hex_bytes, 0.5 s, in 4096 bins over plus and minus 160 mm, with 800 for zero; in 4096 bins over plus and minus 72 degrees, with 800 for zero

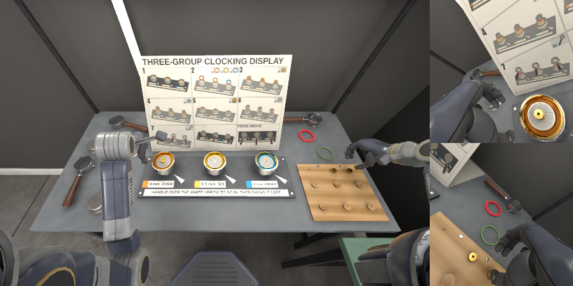R 512 576 348, -1 100 -1, -15 0 99, 30, tips 15 24 124, 23 69 125, 6 69 125, -10 40 66, -22 39 59. L -253 545 357, 0 100 0, 34 0 -94, 50, tips 15 -18 124, 24 -84 125, 6 -82 125, -10 -40 66, -21 -39 60. Base. Head 0 53. Camera 659, 0 80 60, 100 0 0

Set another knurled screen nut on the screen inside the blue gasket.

6BA7D693B7F87F56E1B128008008008008008008008008008008008008008008009E38648797FF7F948CADF8007ED80180089780680085C801800800800800800800800800800800800
